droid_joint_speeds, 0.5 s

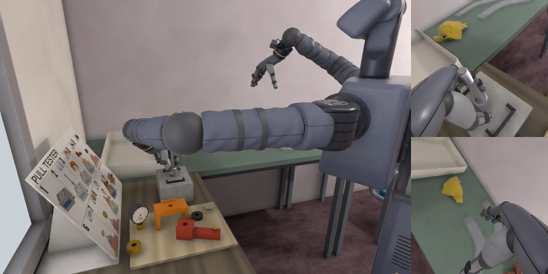R joints 111 46 -75 112 81 -97 64, 499 -169 366, 0 0 -100, 100 0 0, 96, tips 15 -12 123, 21 106 124, 4 106 125, -13 107 122, -28 104 102. L joints 92 58 -105 71 138 -65 -49, 554 318 101, -29 -20 -94, -58 81 0, 34, tips 16 -23 124, 24 -72 126, 6 -71 126, -10 -40 66, -22 -39 59. Torso joints 606. Base. Camera -125 812 505, 68 -66 -32, -70 -71 -1

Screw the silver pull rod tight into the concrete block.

[0.00, 0.00, 0.00, 0.00, 0.00, 0.00, 0.00, 0.00, 0.000, 0.000, 0.000, 0.000, 0.000, 0.000, 0.000, 0.000, 0.000, 0.000, 0.000, 0.000, 0.000, 0.000, 0.000, -0.01, -0.01, 0.01, -0.02, 0.01, -0.03, -0.05, 0.76, -0.002, -0.008, 0.000, 0.000, 0.014, -0.002, 0.000, 0.012, -0.002, 0.000, 0.000, 0.000, 0.000, 0.000, 0.000, 0.000, 0.000, 0.000, 0.000]
